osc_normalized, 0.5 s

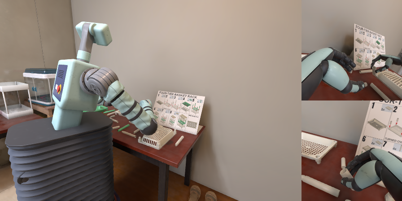R 537 46 706, -9 59 -80, 98 21 5, 13, tips 13 24 104, 20 49 105, 6 50 105. L 427 214 756, 15 -91 -37, -99 -11 -13, 36, tips 13 -15 104, 18 -64 105, 3 -63 105. Base. Camera -140 -850 1109, 63 74 -24, 77 -64 2

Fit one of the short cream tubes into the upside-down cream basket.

[0.196, -0.185, 0.058, 0.360, 0.235, -0.382, 1.00, 0.000, 0.000, 0.000, 0.000, 0.000, 0.000, 0.000, 0.000, 0.000, 0.000, 0.000, 0.000, 0.000, 0.000, 0.000, 0.11, 0.000, 0.000, 0.000, 0.000, 0.000, 0.000, 0.000, 0.000, 0.000, 0.000, 0.000, 0.000]
